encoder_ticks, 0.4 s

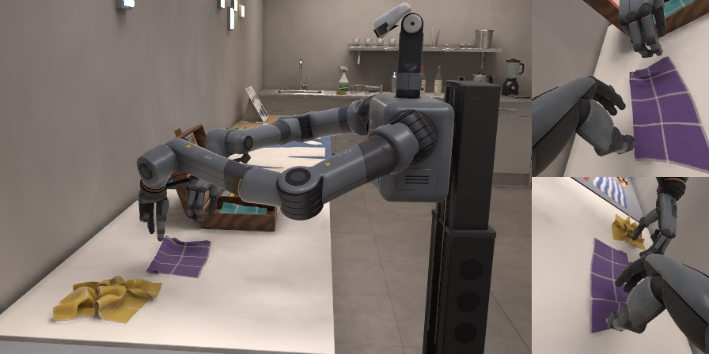R joints 56 57 -59 108 78 -52 -3, 581 -64 945, 1 1 -100, 47 88 1, 47, tips 17 15 123, 26 78 124, 6 79 125, -13 40 66. L joints 56 38 -41 75 84 -70 -35, 678 106 947, -1 -1 -100, -36 93 -1, 47, tips 16 -15 123, 26 -79 125, 6 -79 124, -13 -40 66. Torso joints 663. Base. Camera 372 1586 1415, 2 -98 -21, -100 -3 1
2689,2696,1374,3276,2939,1457,2015,47,17,15,123,26,78,124,6,79,125,-13,40,66,2688,2484,1586,2899,3000,1256,1654,47,16,-15,123,26,-79,125,6,-79,124,-13,-40,66,663,0,0,2048

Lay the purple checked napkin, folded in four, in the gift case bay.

2696,2672,1369,3255,2958,1453,1973,47,17,15,123,26,78,124,6,79,125,-13,41,67,2707,2469,1567,2870,3022,1257,1618,47,17,-16,123,26,-79,125,6,-79,124,-13,-40,66,664,0,0,2048
